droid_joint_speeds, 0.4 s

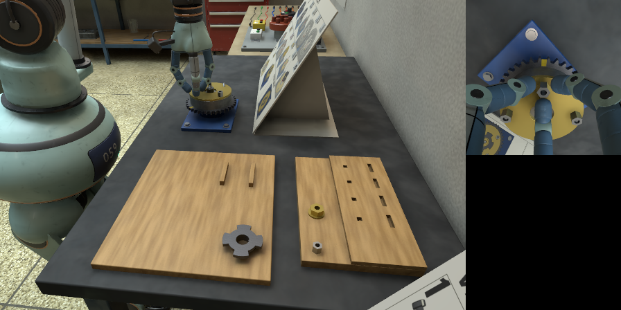R joints -19 4 140 -5 29 -85, 267 93 949, -1 0 -100, -30 95 0, 18, tips 0 -17 147, 15 8 147, -15 8 147. Torso joints 282. Base. Camera 443 -610 1246, -11 82 -57, 99 11 -3

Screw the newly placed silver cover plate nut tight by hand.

[-0.01, 0.02, -0.01, -0.02, -0.02, -1.97, 0.94, 0.000, 0.011, 0.000, -0.012, -0.003, 0.000, 0.012, -0.007, 0.000, 0.000, 0.000, 0.000, 0.000]
